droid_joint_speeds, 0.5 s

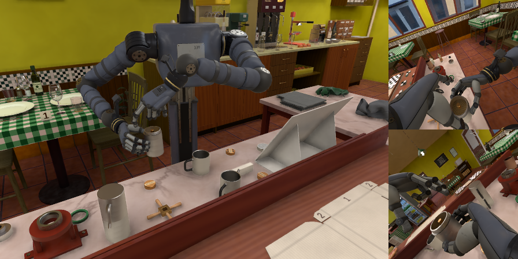R joints -37 50 3 124 134 -5 -11, 411 -230 190, 38 90 -22, 92 -39 0, 57, tips 15 10 124, 21 83 125, 3 82 125, -13 79 122, -28 79 110. L joints 71 -1 -71 86 76 -66 20, 417 -220 274, -31 -13 -94, -39 92 0, 96, tips 15 12 123, 24 -106 124, 6 -106 125, -10 -40 66, -21 -39 60. Torso joints 729. Base. Camera 1258 -274 611, -88 22 -42, 25 97 -1

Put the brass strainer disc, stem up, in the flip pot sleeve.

[0.26, 0.03, -0.33, -0.05, -0.06, 0.14, 0.01, 0.56, 0.000, 0.000, 0.000, 0.000, 0.000, 0.000, 0.000, 0.000, 0.000, 0.000, 0.000, 0.000, 0.000, 0.000, 0.000, -0.05, 0.17, 0.00, 0.22, -0.01, -0.01, -0.01, 0.13, 0.001, -0.019, 0.001, 0.000, 0.025, 0.003, 0.000, 0.023, 0.000, 0.000, 0.000, 0.000, 0.000, 0.000, 0.000, 0.000, 0.000, 0.000, 0.000]
